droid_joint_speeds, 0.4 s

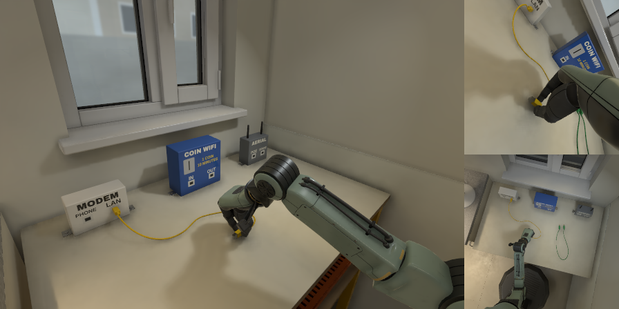R joints -24 -3 116 -19 -78 4, 524 131 21, 5 -25 -97, 97 23 0, 3, tips 19 39 148, 22 69 150, 8 54 76, -13 52 68. Torso joints 643. Base. Camera 102 434 472, 77 -49 -40, -53 -85 3

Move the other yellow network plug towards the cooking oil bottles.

[0.00, 0.00, 0.00, 0.00, 0.00, 0.00, 0.87, 0.000, -0.022, 0.001, -0.004, 0.029, -0.001, 0.000, -0.004, 0.009, 0.000, -0.006, 0.012, 0.000, 0.000, 0.000, 0.000]
